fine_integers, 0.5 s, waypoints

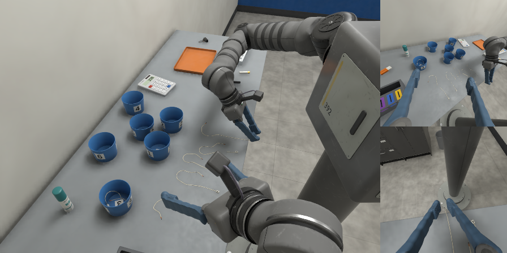R 221 -184 34, -56 16 -81, 31 95 -2, 17. L 432 142 242, 42 -70 -57, -83 -55 6, 124. Camera 448 427 678, 0 -71 -70, -100 1 0
22100,-18350,3423,-3995,-24896,-1029,1654,43184,14215,24220,21537,-11071,10764,12400

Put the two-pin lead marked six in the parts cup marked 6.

21965,-18181,3480,-4034,-24875,-1269,1654,43182,14216,24215,21547,-11071,10762,12400
